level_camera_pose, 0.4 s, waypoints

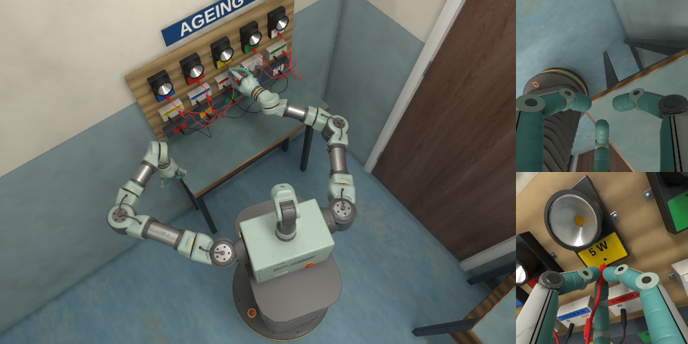R -151 1160 1070, -68 -3 73, 32 88 35, 6, tips 0 -11 144, 8 5 144, -10 5 144. L -423 1399 680, 0 100 1, -59 -1 80, 29, tips 0 22 132, 19 -11 133, -20 -12 132. Base. Camera 2298, -3 89 45, 100 3 0
R462790518432497573532588535006t500500500i500500500m500500500 L394850420500600501441499580029t500500500i500500500m500500500 B500500500

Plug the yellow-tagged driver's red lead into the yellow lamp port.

R460790521431497573532588534004t500517490i481489487m521487485 Lt500499500
